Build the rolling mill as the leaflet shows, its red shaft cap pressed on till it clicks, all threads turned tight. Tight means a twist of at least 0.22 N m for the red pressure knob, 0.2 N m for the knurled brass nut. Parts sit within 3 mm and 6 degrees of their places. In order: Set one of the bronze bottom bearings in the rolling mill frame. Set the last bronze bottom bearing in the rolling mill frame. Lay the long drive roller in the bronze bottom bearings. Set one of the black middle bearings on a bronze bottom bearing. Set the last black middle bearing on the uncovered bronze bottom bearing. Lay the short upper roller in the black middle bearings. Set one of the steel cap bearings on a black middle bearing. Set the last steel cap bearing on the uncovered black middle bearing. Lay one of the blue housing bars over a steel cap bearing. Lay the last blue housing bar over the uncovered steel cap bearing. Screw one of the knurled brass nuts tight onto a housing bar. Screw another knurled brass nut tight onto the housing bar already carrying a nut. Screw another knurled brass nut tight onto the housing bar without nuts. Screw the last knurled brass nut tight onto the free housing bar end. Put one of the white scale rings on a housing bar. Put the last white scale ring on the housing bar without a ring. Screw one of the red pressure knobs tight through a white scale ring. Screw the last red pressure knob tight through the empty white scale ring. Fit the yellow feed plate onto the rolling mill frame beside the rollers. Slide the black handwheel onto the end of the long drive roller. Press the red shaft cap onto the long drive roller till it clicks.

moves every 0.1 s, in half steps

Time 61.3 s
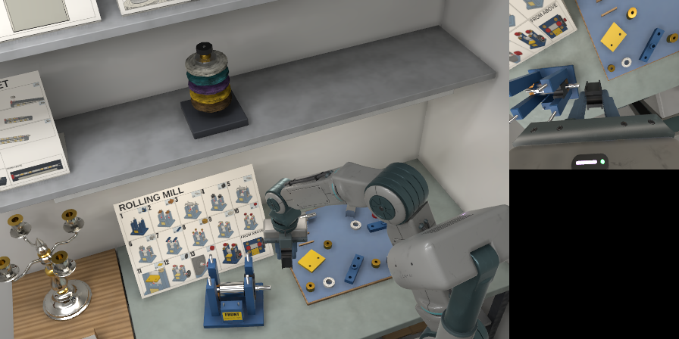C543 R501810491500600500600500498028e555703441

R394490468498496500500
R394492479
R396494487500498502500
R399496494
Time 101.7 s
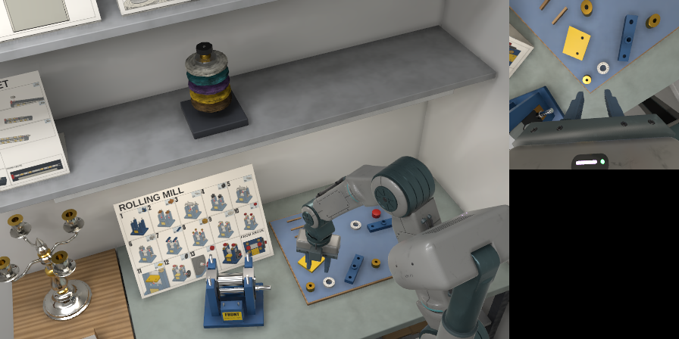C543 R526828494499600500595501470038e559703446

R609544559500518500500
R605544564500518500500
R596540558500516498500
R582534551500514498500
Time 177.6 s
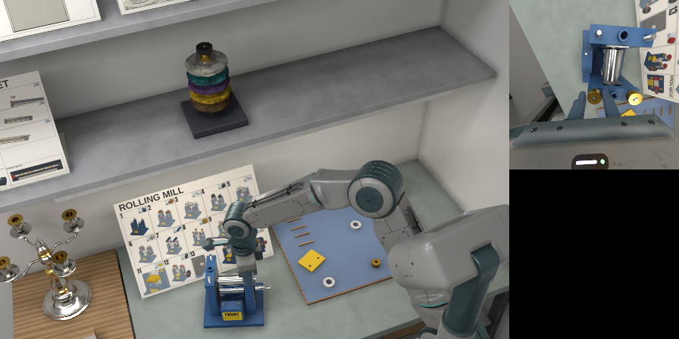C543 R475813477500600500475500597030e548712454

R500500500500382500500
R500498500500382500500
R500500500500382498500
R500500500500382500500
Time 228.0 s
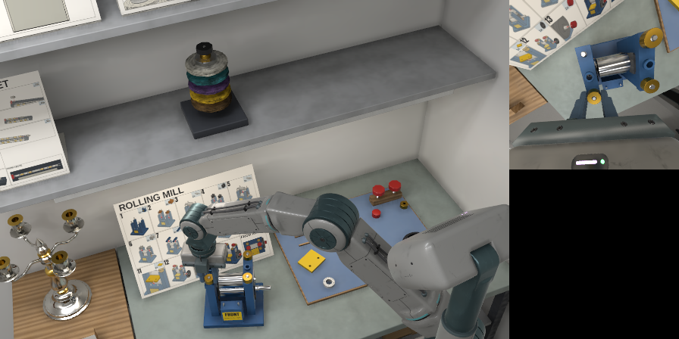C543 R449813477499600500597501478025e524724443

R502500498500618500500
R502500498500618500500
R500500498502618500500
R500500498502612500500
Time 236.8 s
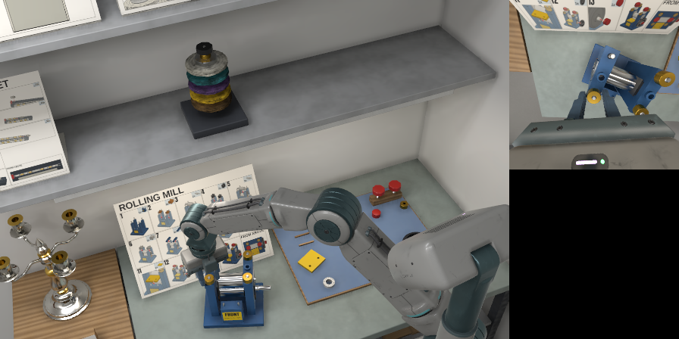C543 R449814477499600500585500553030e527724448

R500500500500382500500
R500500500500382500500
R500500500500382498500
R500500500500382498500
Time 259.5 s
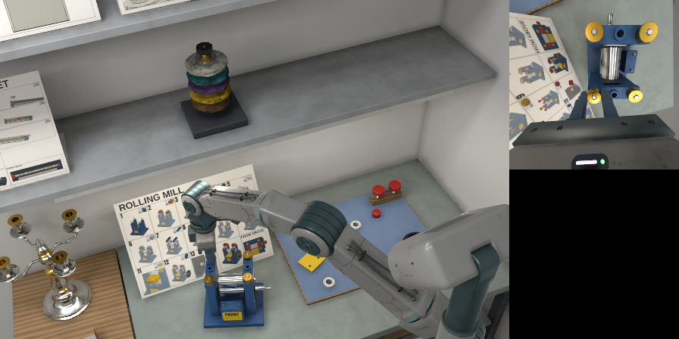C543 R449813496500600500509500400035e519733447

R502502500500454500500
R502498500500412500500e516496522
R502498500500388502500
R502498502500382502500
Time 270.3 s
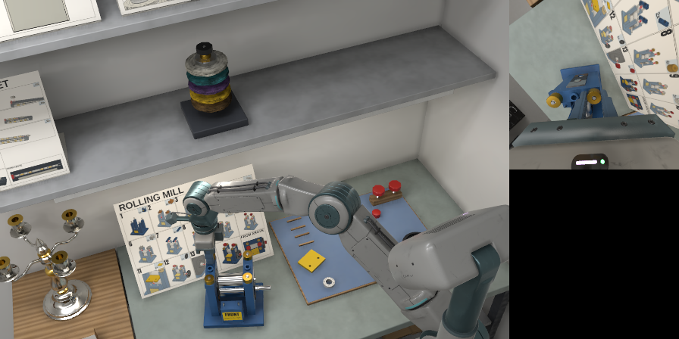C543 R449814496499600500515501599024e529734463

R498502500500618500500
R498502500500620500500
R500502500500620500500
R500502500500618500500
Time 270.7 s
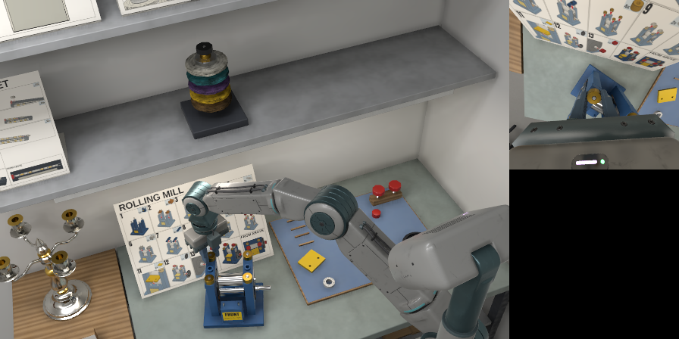C543 R449814496499600500583501556024e526733459

R500502500500618500500
R500502500500618500500
R500502500500618498500
R500502500500618498500e489500484
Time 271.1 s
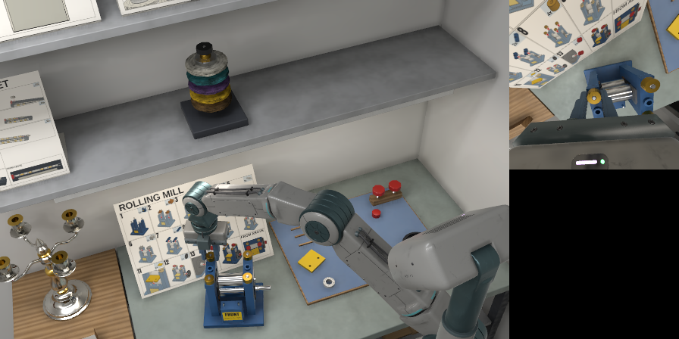C543 R449814496499600500597501477024e523732454

R500502500500618500500
R500502500500618500500
R500502500500618500500
R500502500500618500500
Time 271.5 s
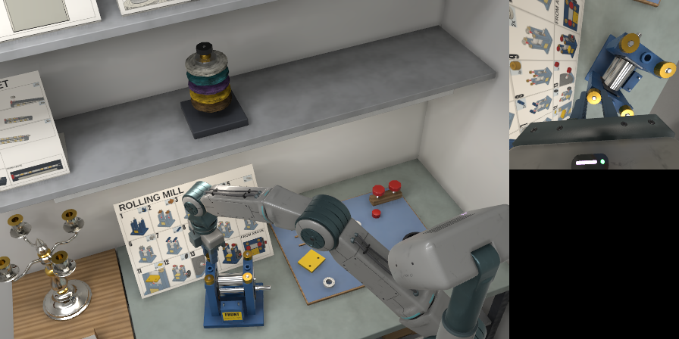C543 R449814496499600500558500419024e521732450

R500502500500594498500
R500500500500550498500
R500500500500516500500
hold
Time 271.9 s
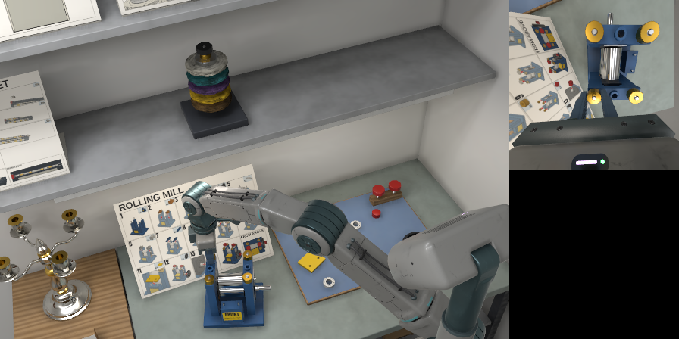C543 R449814496500600500509500400024e519733448

hold
R500500500500498500510
R500500500500498500506
hold
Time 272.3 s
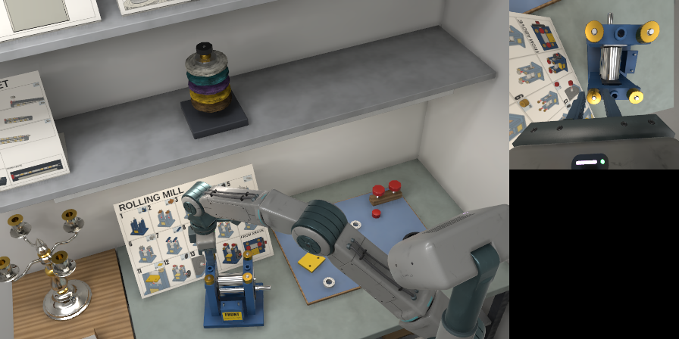C543 R449814496500600500509500400033e519733448

R502500500
R502500500500494500500
R500500500500456500500
R500500500500412500500
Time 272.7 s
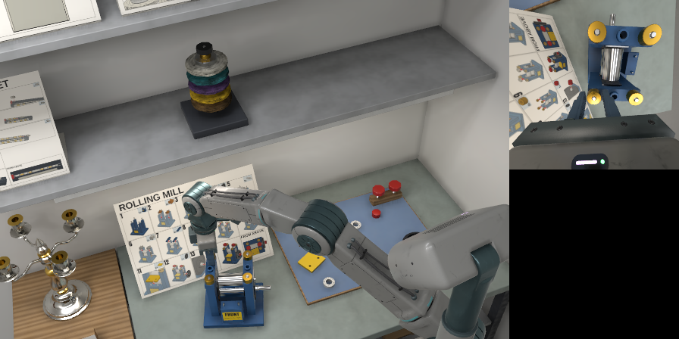C543 R449814496500600500520500402030e520732448

R500500500500386500500
R502500500500382500500
R500500500500382500500
R500500500500382500500
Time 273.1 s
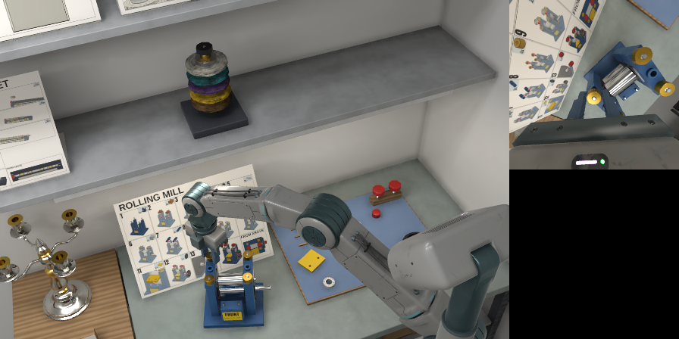C543 R449814496500600500584500446030e522732452

R500498500498382500500
R502500500498382500500
R500500500498382500500
R500500500500382500500
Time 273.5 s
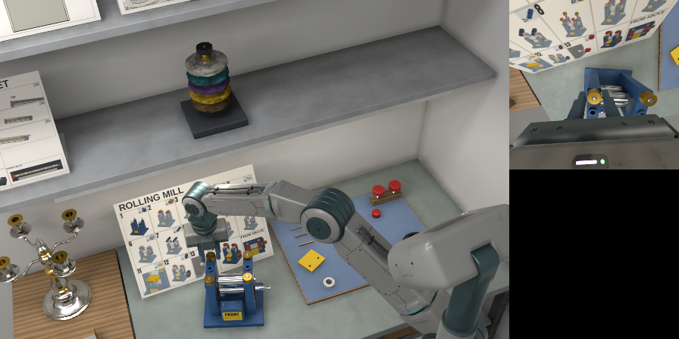C543 R449814496500600499597500525030e525733457

R500498500500382500500
R500500500500382500500
R500500500500382500500
R502500500500382500500e516510530
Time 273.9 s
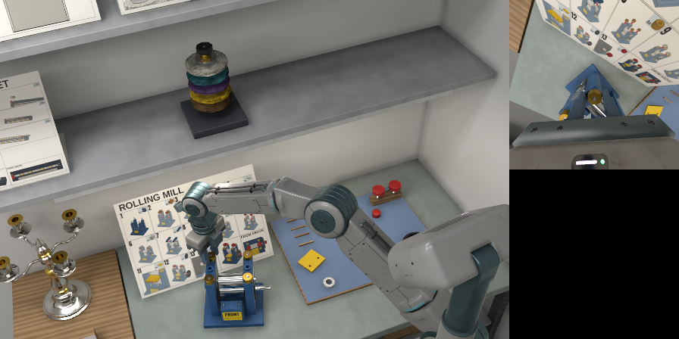C543 R449814496500600500548500588030e527734461

R502500498498382500500
R502500500498382500500
R498500502500382500500
R500500500500382500500
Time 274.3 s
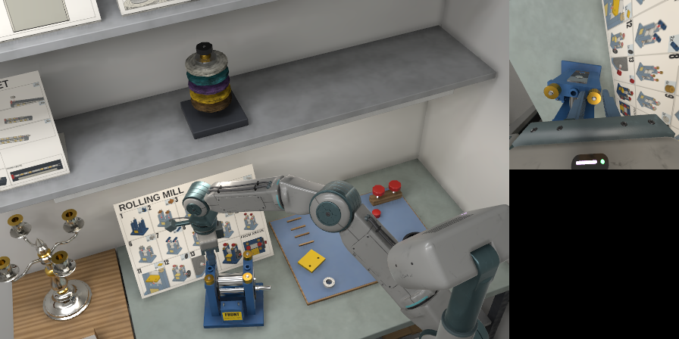C543 R449814496500600500478500598030e530736466

R500500500500382500500
R502500500500382500500
R500500500500380500500
R500500500500382500500
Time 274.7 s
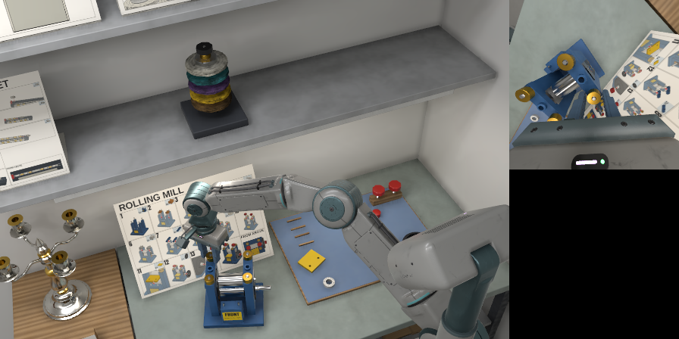C543 R449814496500600500409500541030e532738470

R500500500500382500500
R500500500500382500500
R500500500498382500500
R502500500498390500469
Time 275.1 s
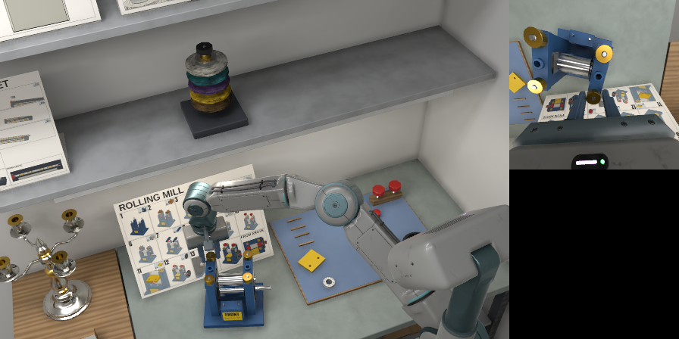C543 R449814496500600500408500461030e533741474

R502500500500428502500
R500500498500468502500
R500500498500494500500
R500500498500508500500
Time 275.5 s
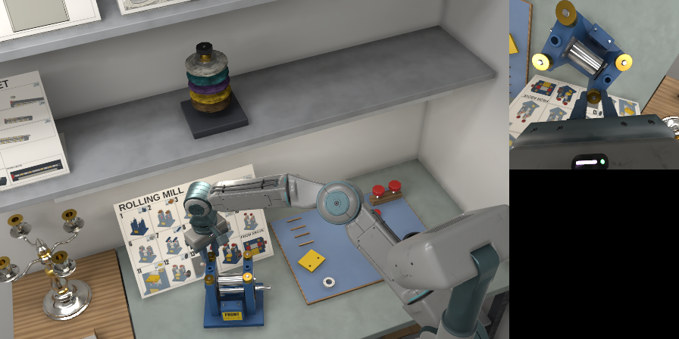C543 R449814496500600500426500433025e534742475

R500500498500546500500e498498498
R500500498500588500500
R500500498500614500500
R500500498500620500500
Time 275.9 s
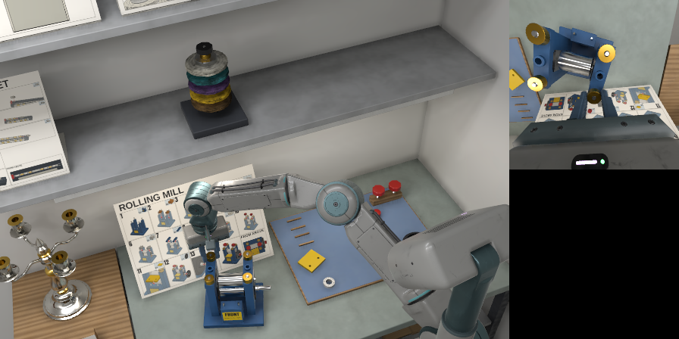C543 R449814496499600500403499477025e533740473

R500500498500620500500
R500500498500618500500
R500500498500618500500
R498500498500618500500
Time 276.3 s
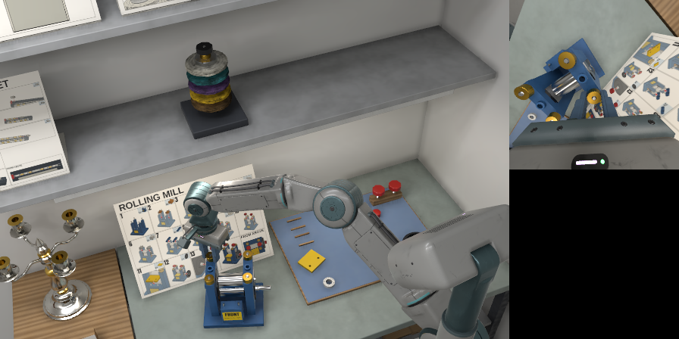C543 R449814496499600500412500547025e531737469

R498500498500618500500
R498500500500618500500e491492484
R498500500500618500500
R498500500500618500500
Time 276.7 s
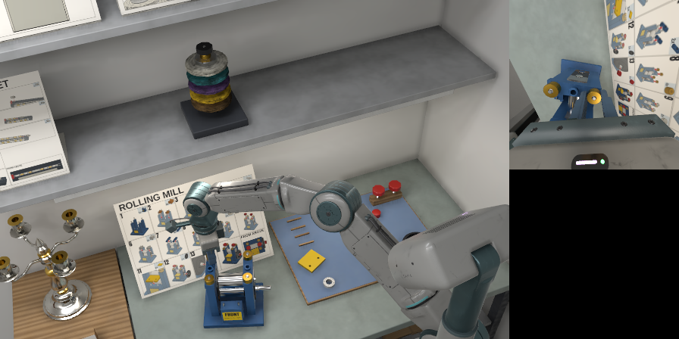C543 R449814496500600500485500599025e530735465

R498500500500618500500
R498500500500618500500
R498500500500618500500
R498500500500618500500
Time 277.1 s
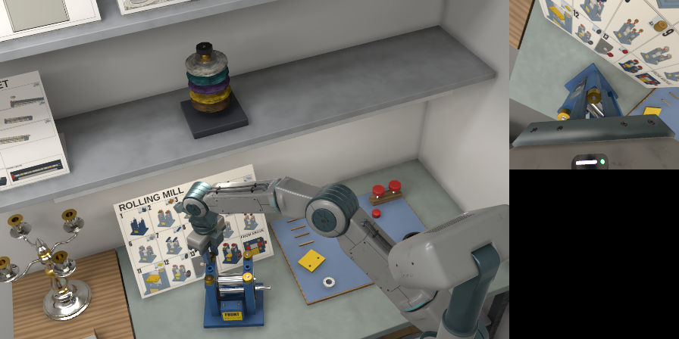C543 R449814496500600499562501579025e527734461

R498500500500620500500
R498500500502620500500
R498500500502618500500
R500500500500618500500
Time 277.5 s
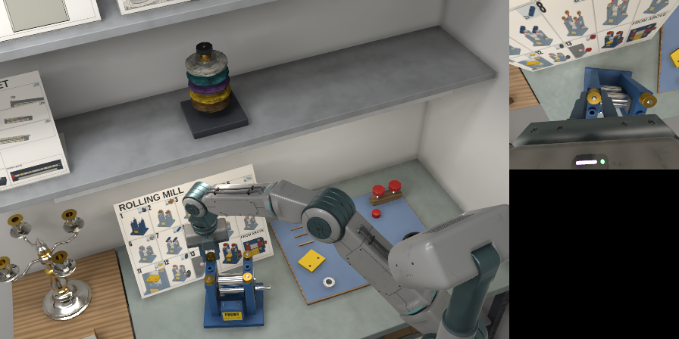C543 R449814496499600500600501508025e524732456

R500500500500618500500
R500500500500618500500
R500500500500618500500
R500500500500618498500
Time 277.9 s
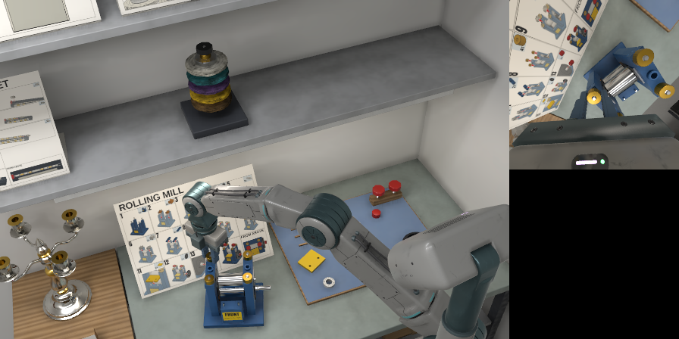C543 R449814496499600499574500432025e522732451

R500500500500618498500e489502484
R502500500500610498500
R502500500500574500500
hold
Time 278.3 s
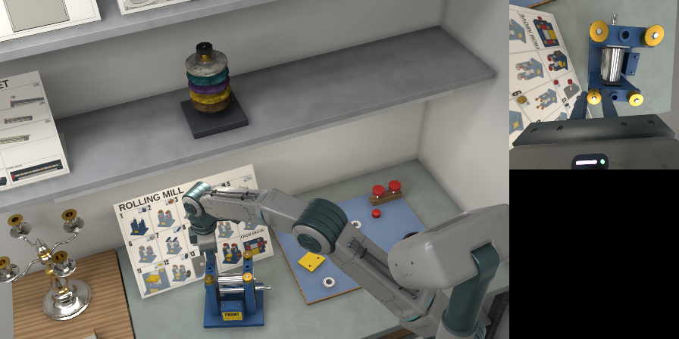C543 R449814496499600499512500401025e520732448

hold
hold
R502500500500500500510
R502500500500500500506
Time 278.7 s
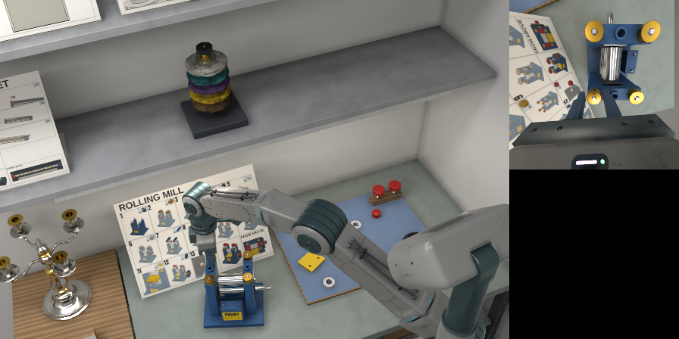C543 R449814496499600499509499400033e520732448

hold
hold
R500500500500476500500
R500500500500432500500
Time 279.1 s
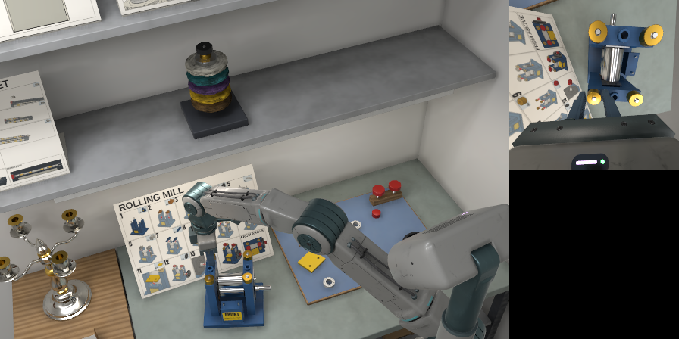C543 R449814496499600499520499402031e520732449

R500498500500396500500
R500498500500382500500
R500500500500382500500
R500500500500382500500
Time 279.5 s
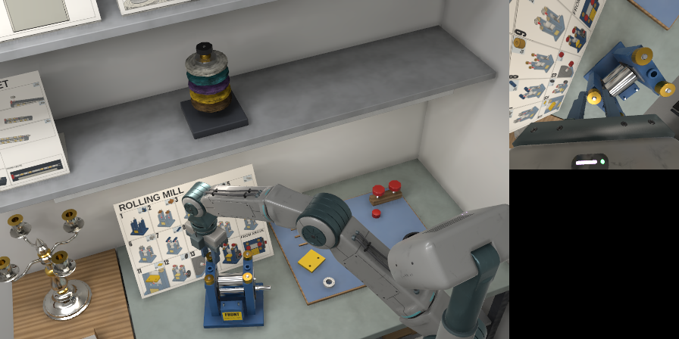C543 R449814496500600500584500446031e522732452

R500500500500382500500
R500500500500382500500
R500500500498382500500
R500500500498382500500
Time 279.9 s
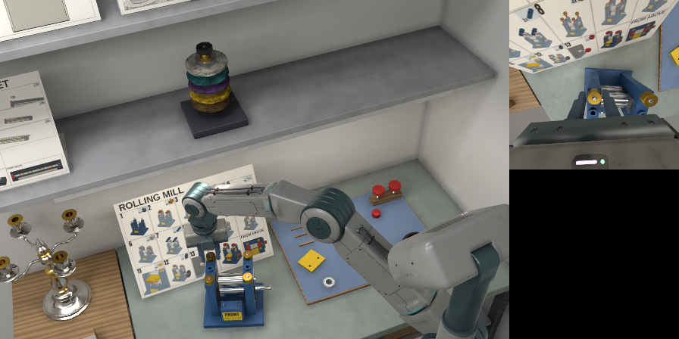C543 R449814496500600500599500515031e525733457

R502500500500382500500
R500500498500382500500
R500500500500382500500
R500500502500382500500
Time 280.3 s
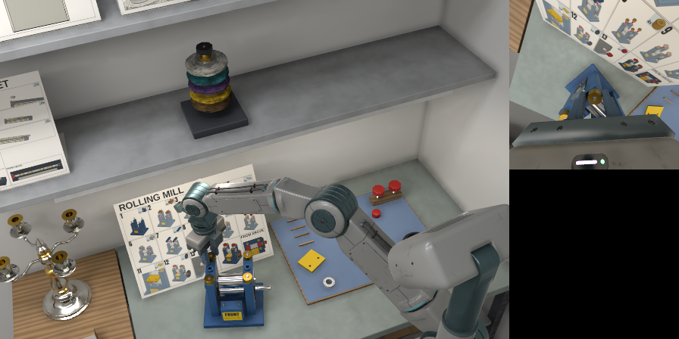C543 R449814496500600500556500583031e527734461

R502500500500382500500
R502500498500382500500e515512527
R500500498498382500500
R500500502498382500500
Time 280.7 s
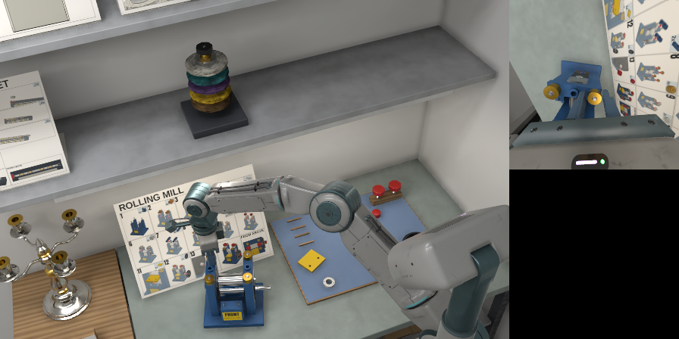C543 R449814495500600500478500597031e530736466

R500498502500382500500
R500500500500382500500
R500500498500382500500
R500500500500382500500
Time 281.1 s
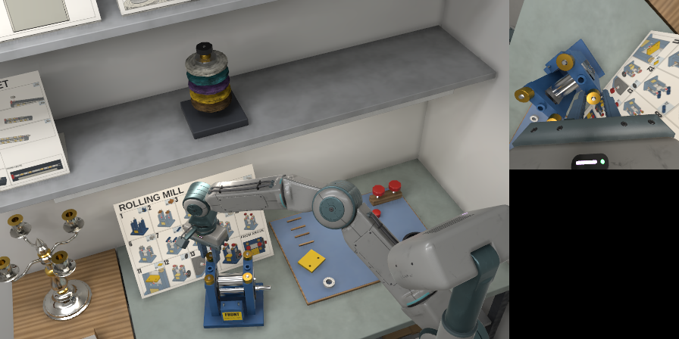C543 R449814496500600500409500541031e531738470

R500500498500382500500
R500500500500382500500
R500500500500382500500
R500500500498382500500
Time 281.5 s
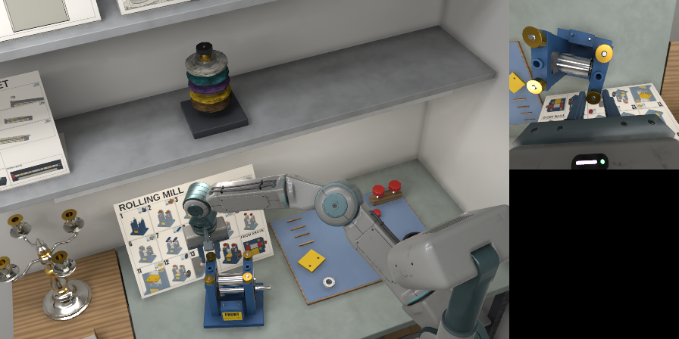C543 R449814496500600500408500461031e533741473

R502500500498406500469
R502500500500450502500
R500500498500484502500
hold
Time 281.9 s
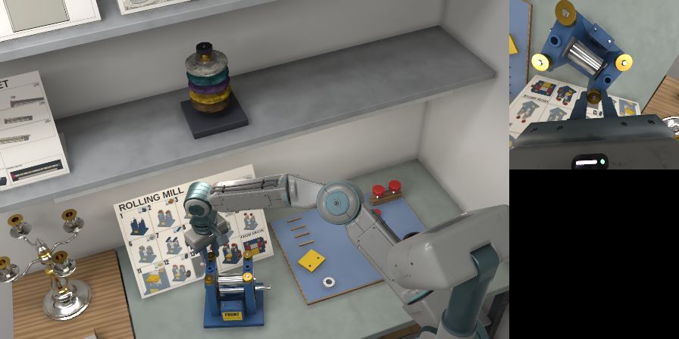C543 R449814496500600500426500433024e534742475

R500500498500526500500e500502502
R500500498500574500500
R500500498500612500500
R500500498500626500500
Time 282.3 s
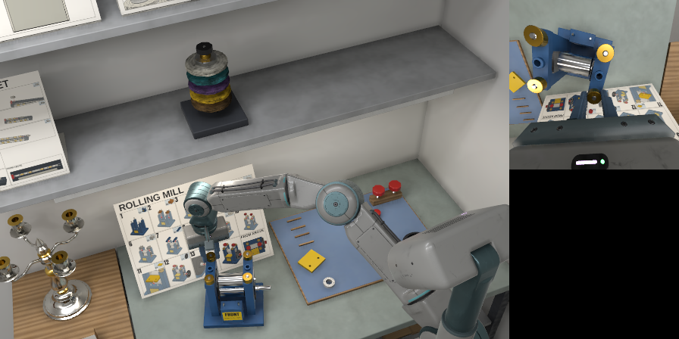C543 R449814496500600500405500470024e533741474

R500500498500626500500
R500500498500626500500
R500500498500626500500
R498500500500626500500
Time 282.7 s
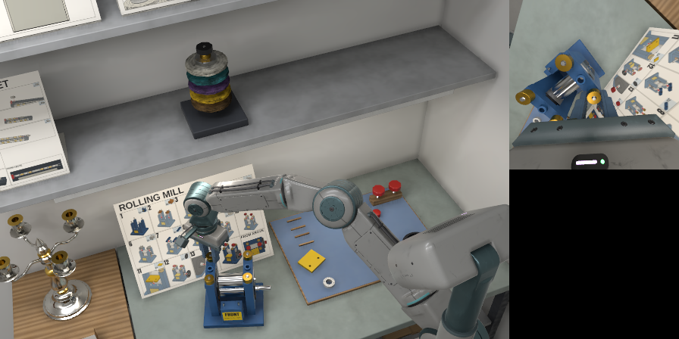C543 R449814496499600500422500563024e532738470

R498500500500626500500
R498500500500626500500
R498500500500626500500e489492482
R498500500500626500500
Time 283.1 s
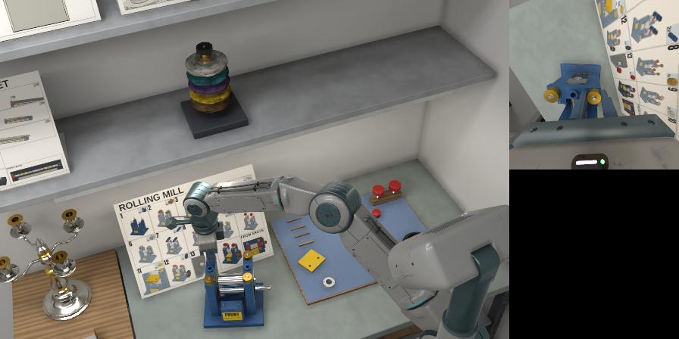C543 R449814496499600500498500600024e529735465

R498500500500626500500
R498500500500626500500
R498500500500626500500
R498500500500626500500
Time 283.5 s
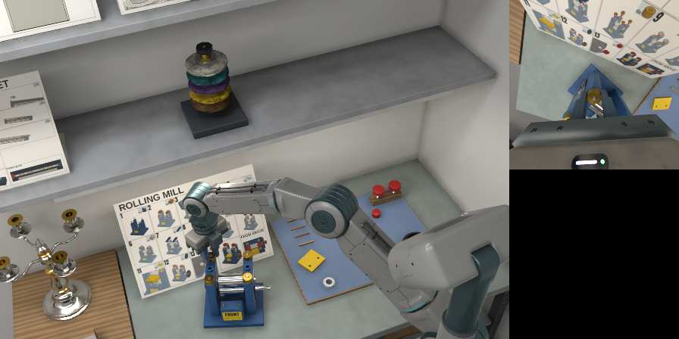C543 R449814496499600500576501565024e527734460

R498500500500626500500
R498500500500624500500
R500500500500624500500
R500500500500626500500
